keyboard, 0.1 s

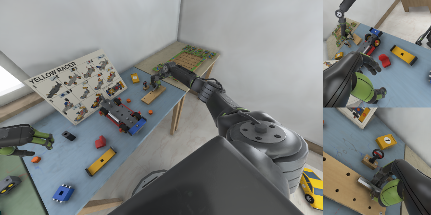R -42 552 640, 0 100 1, -79 -1 61, 10, tips 15 32 124, 23 58 125, 6 57 125, -10 40 60, -21 40 54. L -442 403 126, 0 100 1, -84 0 -54, 38, tips 15 -20 124, 23 -73 126, 6 -73 125, -10 -40 66, -22 -39 59. Base. Camera 583, 0 78 62, 100 0 0

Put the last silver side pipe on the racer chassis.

R> r4 x10
